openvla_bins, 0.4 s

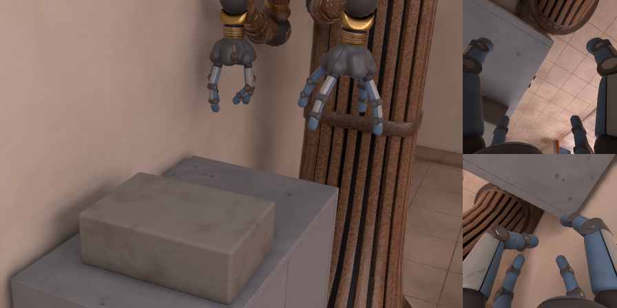R 1 -155 1801, -3 94 34, -72 -26 65, 59, tips 0 -16 170, 62 0 186, 0 62 186, -58 0 185. L 265 -98 1556, -11 91 40, 67 -23 71, 195, tips 0 110 179, 110 0 179, 0 -110 179, -110 0 179. Camera 722, 3 -92 -38

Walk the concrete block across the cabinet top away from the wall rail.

128 128 128 128 128 128 18 128 144 118 116 128 127 128 116 127 145 128 123 128 128 128 128 128 128 255 128 128 128 128 128 128 128 128 128 128 128 128
